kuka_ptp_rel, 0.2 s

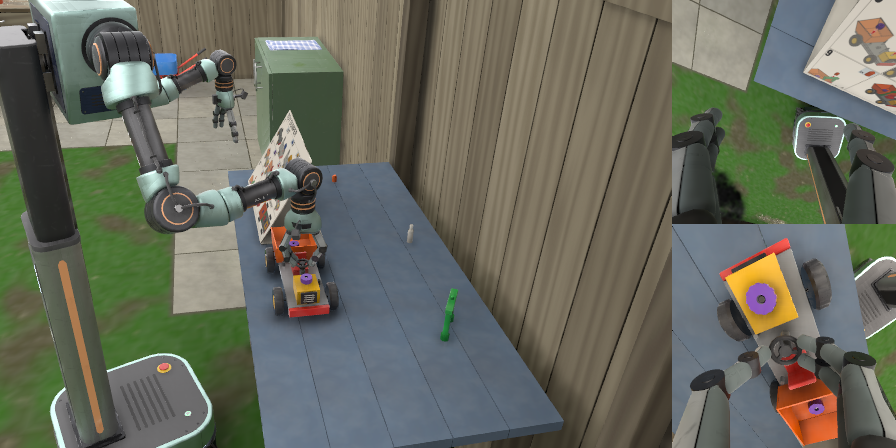R joints -3 31 99 30 -95 -135, 408 -393 924, 1 -1 -100, -77 64 -1, 28, tips 0 -23 145, 12 22 146, -12 22 146. L joints 20 16 88 15 -108 89, 515 335 990, 0 0 -100, 0 -100 0, 126, tips 0 75 145, 12 -74 147, -12 -74 147. Torso joints 883. Base. Camera -219 -1495 1778, 47 72 -51, 85 -53 4

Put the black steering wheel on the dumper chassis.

R: PTP_REL {A1 -0.03, A2 -0.41, A3 -0.67, A4 -0.43, A5 0.59, A6 -0.39}
R: GRIP(12.8)
